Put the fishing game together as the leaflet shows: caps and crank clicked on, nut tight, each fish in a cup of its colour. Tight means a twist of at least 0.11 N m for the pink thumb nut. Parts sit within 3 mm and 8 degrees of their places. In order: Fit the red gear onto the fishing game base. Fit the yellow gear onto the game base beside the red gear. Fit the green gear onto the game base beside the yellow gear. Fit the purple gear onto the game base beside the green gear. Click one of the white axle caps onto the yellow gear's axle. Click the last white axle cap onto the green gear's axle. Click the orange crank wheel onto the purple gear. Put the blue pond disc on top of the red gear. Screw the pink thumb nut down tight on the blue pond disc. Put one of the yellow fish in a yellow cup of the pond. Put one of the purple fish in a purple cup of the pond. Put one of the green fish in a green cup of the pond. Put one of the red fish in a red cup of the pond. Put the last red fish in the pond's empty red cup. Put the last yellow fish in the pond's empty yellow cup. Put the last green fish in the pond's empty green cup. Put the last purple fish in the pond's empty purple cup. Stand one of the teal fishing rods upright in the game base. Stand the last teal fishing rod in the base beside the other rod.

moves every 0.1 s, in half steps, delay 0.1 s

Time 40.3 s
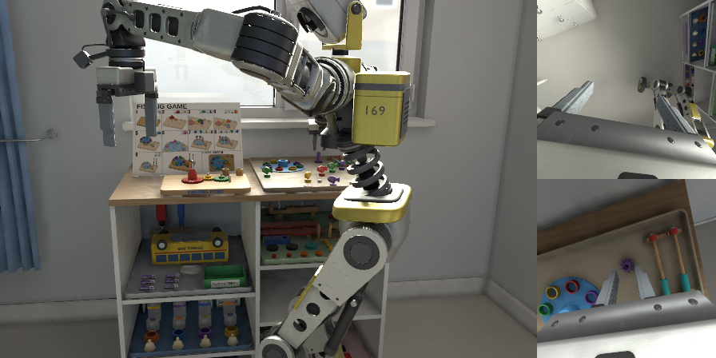C514 R555594751498594534600500507030e587517672 L437537467500600500538500593110e497496430

R500538514
R500530512
R497518508
R500508504
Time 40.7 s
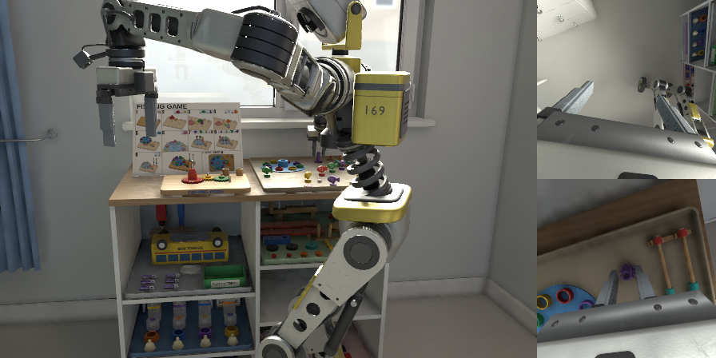C514 R555601754498594534600500507030e579517674 L437537467500600500538500593110e497496430

hold
hold
R500500500500500500470
hold
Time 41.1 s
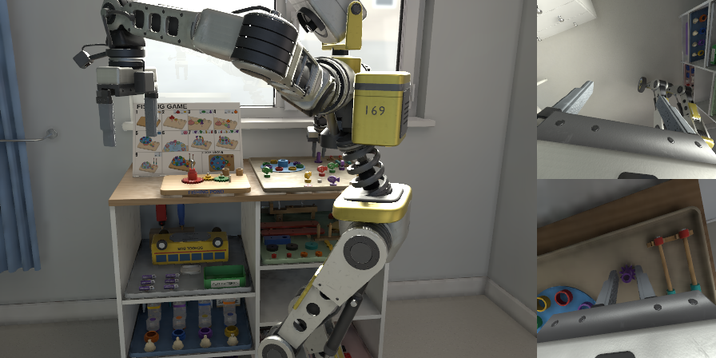C514 R555601754498594534600500507030e578518674 L437537467500600500538500593110e497496430

hold
hold
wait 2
R500490493
R497478486500498500500
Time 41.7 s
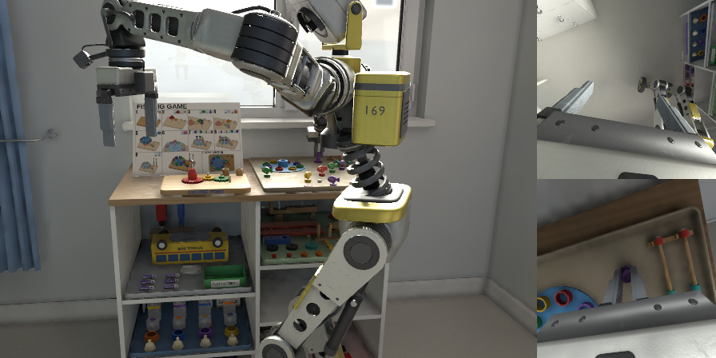C514 R555601754498594534600500507015e578518674 L437537467500600500538500593110e497496430

R484466469498492499500
R466460448497482498500
R447462431495472497500
R434470418493464496500
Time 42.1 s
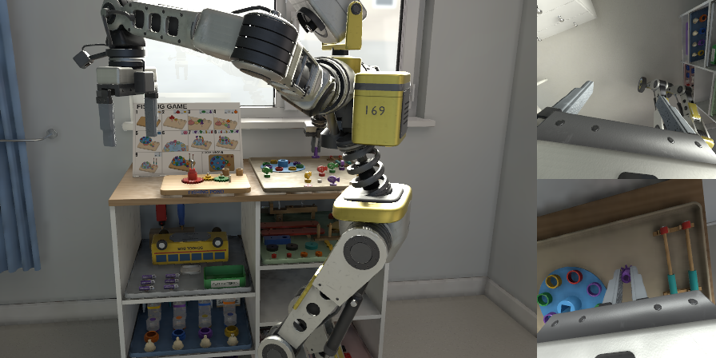C514 R550593745496594533599499517015e588517671 L437537467500600500538500593110e497496430

R424478410490460496500
R418484406490458496500
R414488403492454497500
R411490401492452497500
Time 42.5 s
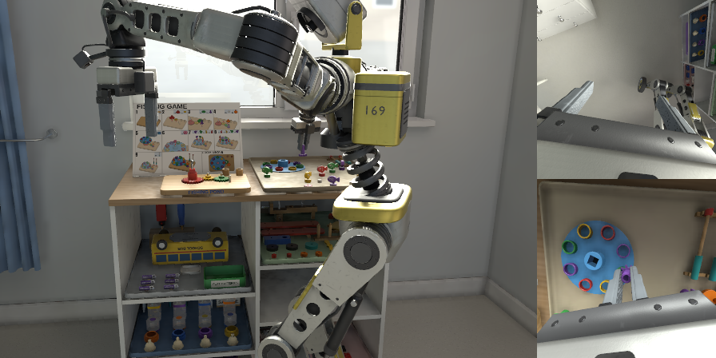C514 R533588726490596525589497546015e594517669 L437537467500600500538500593110e497496430

R412492400494452498500
R411492401494452501500
R412492400494452501500
R412490400494452501500
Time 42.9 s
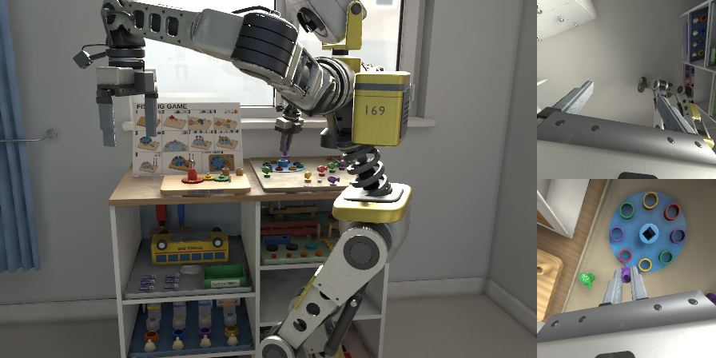C514 R514586704482597517567499575015e590516671 L437537467500600500538500593110e497496430

R411490401496454502500
R413490402498454503500
R413490402498454506500e437488514
R412490404500454507500e430484513 Le503494499
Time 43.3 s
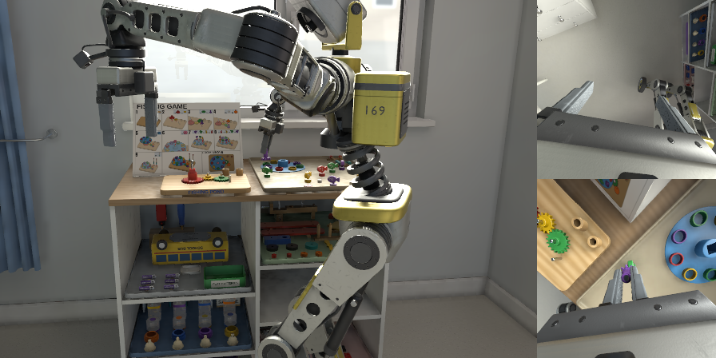C514 R494584682477597508536501593015e579515674 L437537467500600500538500593110e497496430

R415494406500454507500e424486509
R420496409502456508500e426490505
R426502418502460508500
R435512426502466508500
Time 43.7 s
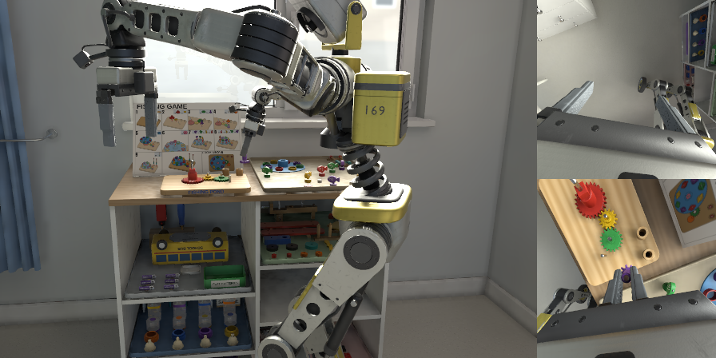C514 R476583662470595500503501600015e563512676 L437537467500600500538500593110e497495430

R450522445500474507500
R465530461501482506500
R481528481501492503500
R496522495
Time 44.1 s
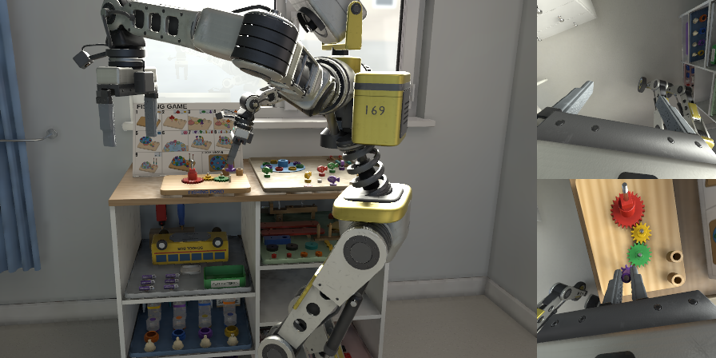C514 R466588651467594495485500599015e550513675 L437537467500600500538500593110e497495430

R502512501
hold
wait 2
R499500502500498500500
hold
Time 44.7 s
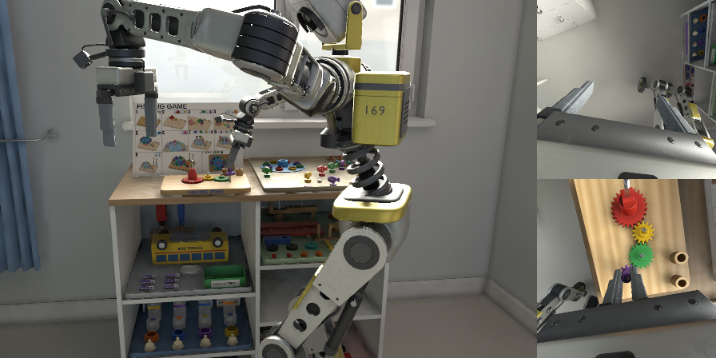C514 R466590651466594495485500599015e549514675 L437537467500600500538500593110e497495430

R498504499
R498510499501500503500
R500518500
R502526501500500500500
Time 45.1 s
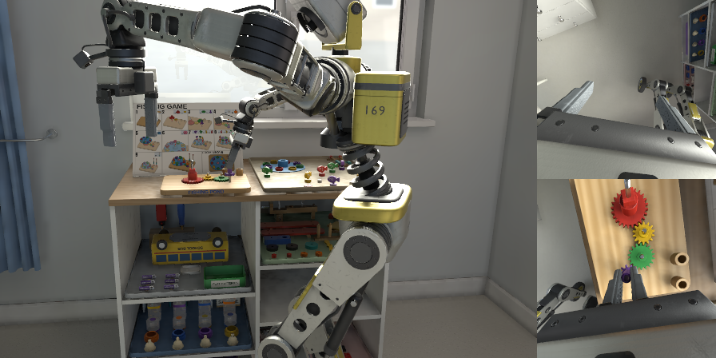C514 R466591651466594495484500599015e549514675 L437537467500600500538500593110e497495430

R502536501
R502544501
R500538500
R500510500
